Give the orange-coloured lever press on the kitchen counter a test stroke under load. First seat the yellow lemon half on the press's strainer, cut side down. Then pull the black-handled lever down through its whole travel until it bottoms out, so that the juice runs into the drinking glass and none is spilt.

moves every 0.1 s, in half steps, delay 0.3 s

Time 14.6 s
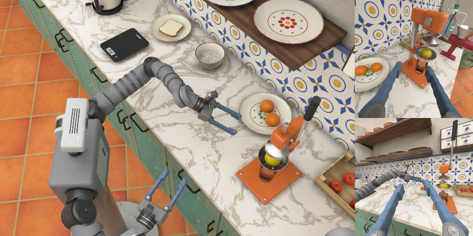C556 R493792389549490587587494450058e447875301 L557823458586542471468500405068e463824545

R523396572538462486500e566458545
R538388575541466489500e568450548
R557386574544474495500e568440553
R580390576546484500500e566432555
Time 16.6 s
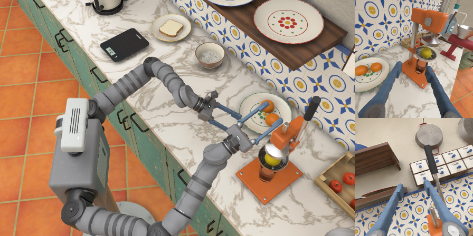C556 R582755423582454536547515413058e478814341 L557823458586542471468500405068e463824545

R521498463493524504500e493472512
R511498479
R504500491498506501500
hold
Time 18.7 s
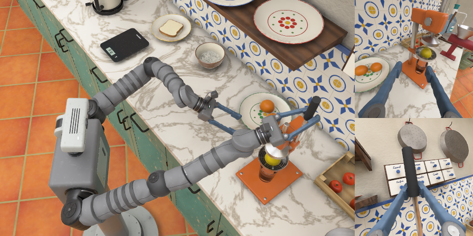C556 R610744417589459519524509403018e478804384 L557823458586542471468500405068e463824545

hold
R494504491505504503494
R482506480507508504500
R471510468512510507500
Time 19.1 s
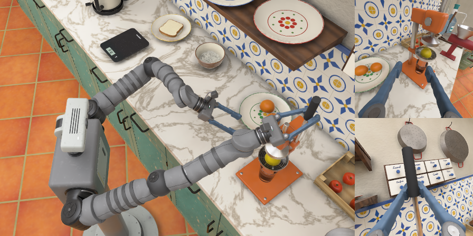C556 R610744417589459518524509403016e478804384 L557823458586542471468500405068e463824545

R455518454519512509500
R438530438528516513500
R422544423535518514500e487506365
R417558419541518516500
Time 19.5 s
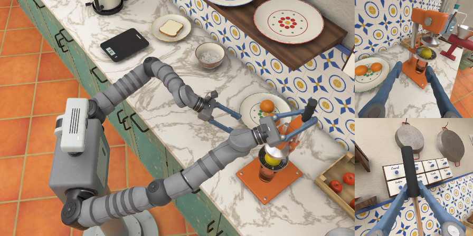C556 R606744414591461513520514403016e478802369 L557823458586542471468500405068e463824545

R420570422546514517500
R427576428549510514500
R436580436553508511500
R444582442552508507500
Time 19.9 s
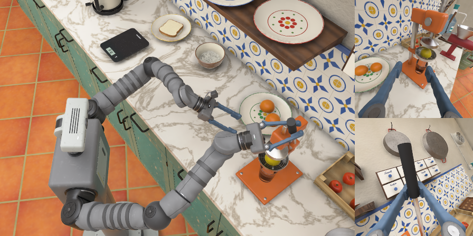C556 R593751402594465499511534406015e476804349 L557823458586542471468500405068e463824545

R450584451552506507500
R456584458551506505500
R462584465550504503510e507558473
R467584469550502503500
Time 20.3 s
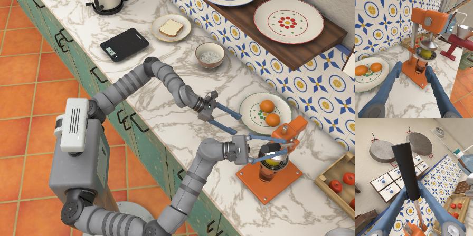C556 R583762393595471488507559419014e476813338 L557823458586542471468500405068e463824545

R471584475550500501500
R474586478550500501500
R477584483549500499500
R481584484549498497491
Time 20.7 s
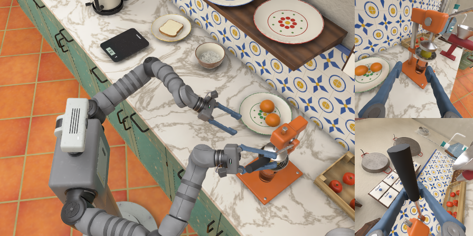C556 R577775387595476480507578438019e477822333 L557823458586542471468500405068e463824545

R486582487549498497500
R489582488549496497500e505564495
R494578491545496497500
R498572492540496496500
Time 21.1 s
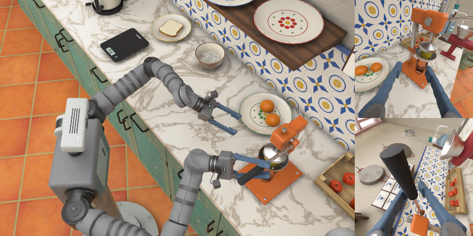C556 R573787385595481475509592463025e479833332 L557823458586542471468500405068e463824545

R502564493532496498500
R505554495524498498500
R505548495515498500500
R507544494508500500500
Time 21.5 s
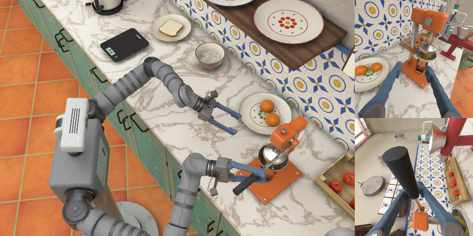C556 R572797385595484474512598486017e480842332 L557823458586542471468500405068e463824545

R507542494
hold
R507534494499500504507
hold
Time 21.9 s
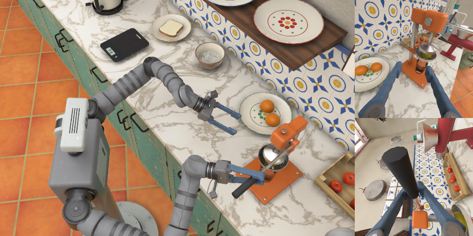C556 R572801385595485473514599493019e480846332 L557823458586542471468500405068e463824545

hold
hold
hold
hold
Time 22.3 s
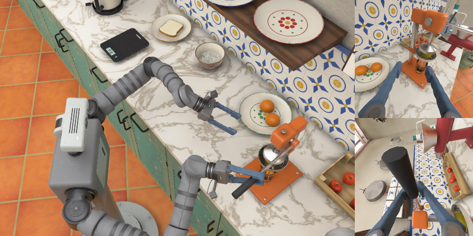C556 R571801385595485473513599493020e480846332 L557823458586542471468500405068e463824545

hold
R509536496
R509542496
R509546496
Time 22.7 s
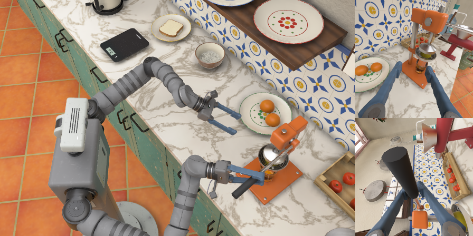C556 R571801385595485473513599493020e480846332 L557823458586542471468500405068e463824545

R509552496
R512554497
R512558497
R512558497
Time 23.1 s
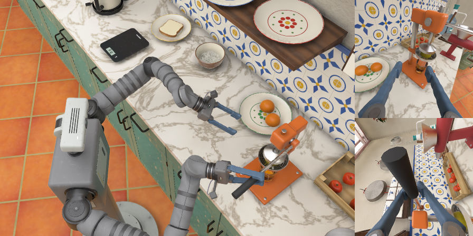C556 R571801385595485473514599494021e480847332 L557823458586542471468500405068e463824545

hold
hold
hold
hold
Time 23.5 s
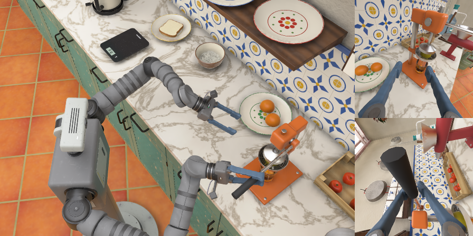C556 R571802385595484473515599494022e480847332 L557823458586542471468500405068e463824545

hold
hold
hold
hold
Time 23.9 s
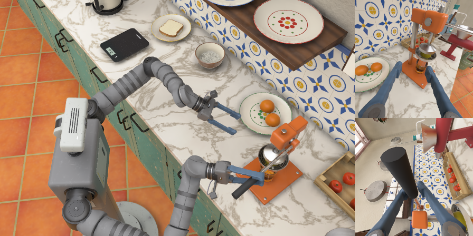C556 R571802385595484473515599494022e480847332 L557823458586542471468500405068e463824545

hold
hold
R512552497497500505508
R509528496e496500491
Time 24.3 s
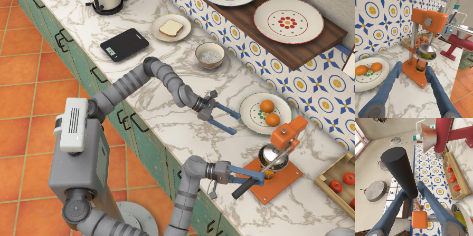C556 R571802385595484473514599494022e480847332 L557823458586542471468500405068e463824545

R507502494493500506500e498484492
R507480494481502507500e498466492
R507458494469504506500
R509444496458506507500
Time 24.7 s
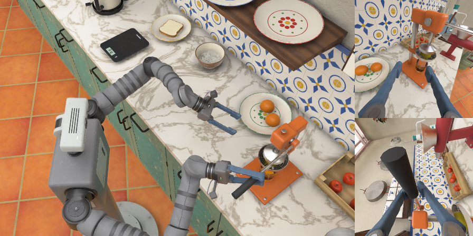C556 R571801385595485473514599493023e480846332 L557823458586542471468500405068e463824545

R512436499454506508500
R513436503452506506500
R516436506450504507500
R519436509450504505500
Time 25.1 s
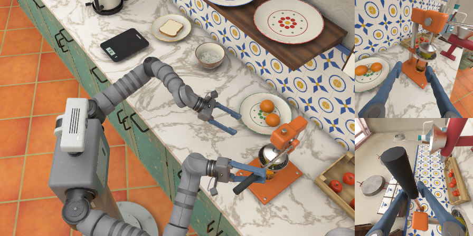C556 R572792385595483474510596474021e479837332 L557823458586542471468500405068e463824545

R522434515450504505504e491434504
R525434518449502503500e490434509
R529434523449502501500e489434513
R534432526451500501500
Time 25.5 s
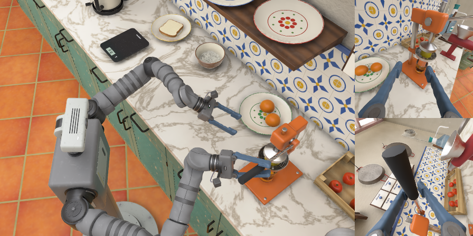C556 R575780386595480477506586449021e478826333 L557823458586542471468500405068e463824545

R539432531450500499500
R545432536450498499500
R550432541450496497500
R555434545449494495500
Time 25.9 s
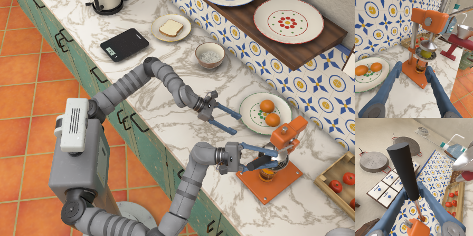C556 R580767390595475482504569427016e477815337 L557823458586542471468500405068e463824545

R563436552449494495500
R571438558450492492500
R577442565452488490500
R580450568457486486500
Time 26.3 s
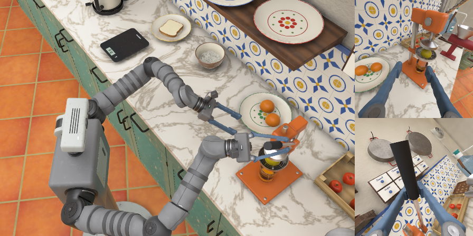C556 R589756398595470492507546411016e477807345 L557823458586542471468500405068e463824545

R580456568461484483500
R568468561469484485510
R554478550476486488500
R534488535483488490540
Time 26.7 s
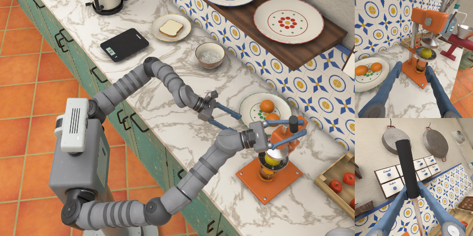C556 R603747409593464506515522404015e478802362 L557823458586542471468500405068e463824545

R517492518490492492540
R506494509495496495527
R501498504
R501500504500500500500
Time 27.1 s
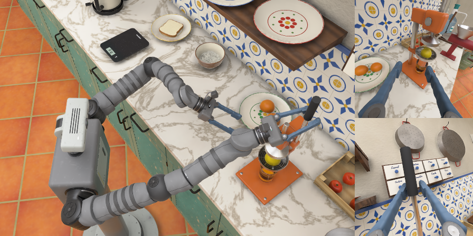C556 R610744416590460517523510403055e478804383 L557823458586542471468500405068e463824545

L500500500
R499500498
hold
hold
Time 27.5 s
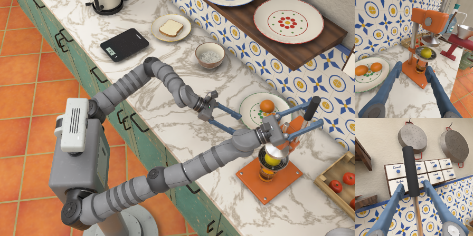C556 R610744417589459518524509403059e478805388 L557823458586542471468500405068e463824545

hold
hold
hold
hold
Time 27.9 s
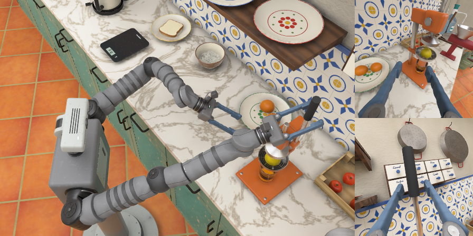C556 R610744417589459518524509403059e477805388 L557823458586542471468500405068e463824545

hold
hold
hold
R498508499
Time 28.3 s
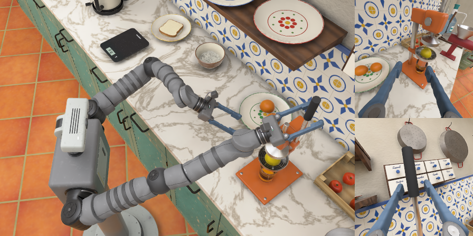C556 R610744417589459518524509403059e478805386 L557823458586542471468500405068e463824545

R484514496
R473518493e504486375
R458520490e498488374
R440530491
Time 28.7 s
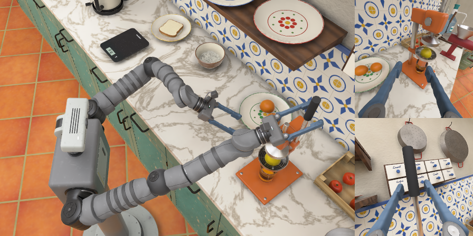C556 R610745417590459518523509403059e479804380 L557823458586542471468500405068e463824545

R422542485
R406548479
R395552480
R396552482
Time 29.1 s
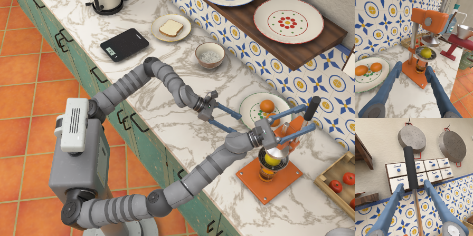C556 R601749415590459518523509403059e478803358 L557823458586542471468500405068e463824545

R405550484
R422540485
R444532490
R467518494
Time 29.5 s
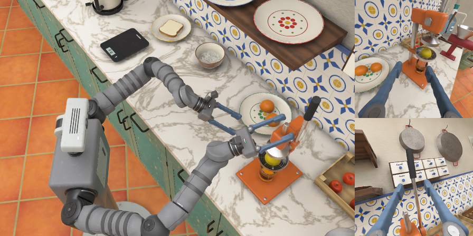C556 R584758411589459518523509403059e474807338 L557823458586542471468500405068e463824545

R485508498
R494502502
hold
hold
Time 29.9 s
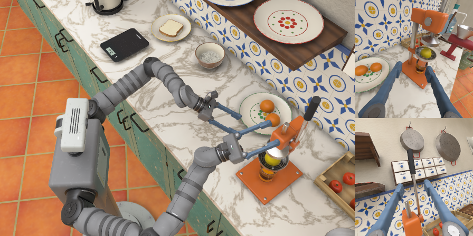C556 R577762410589459518524509403059e472809332 L557823458586542471468500405068e463824545

hold
hold
hold
hold
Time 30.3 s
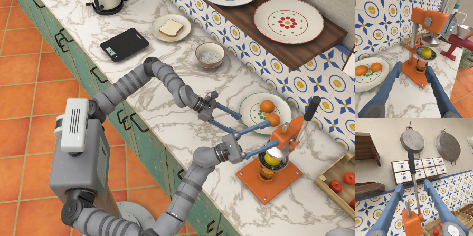C556 R577762410589459518524509403059e472809332 L557823458586542471468500405068e463824545

hold
hold
hold
hold
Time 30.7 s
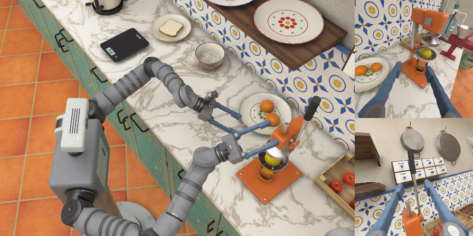C556 R577762410589459518524509403059e472809332 L557823458586542471468500405068e463824545

hold
hold
hold
hold
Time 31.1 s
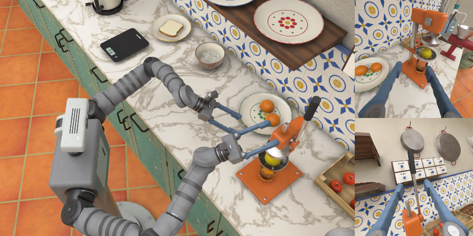C556 R577762410589459518524509403059e472809332 L557823458586542471468500405068e463824545

hold
hold
hold
hold
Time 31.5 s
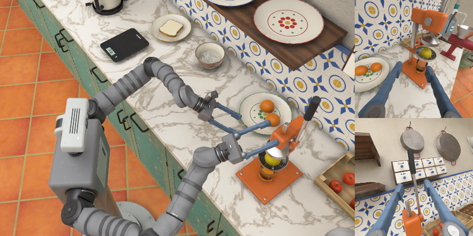C556 R577762410589459518524509403059e472809332 L557823458586542471468500405068e463824545

done
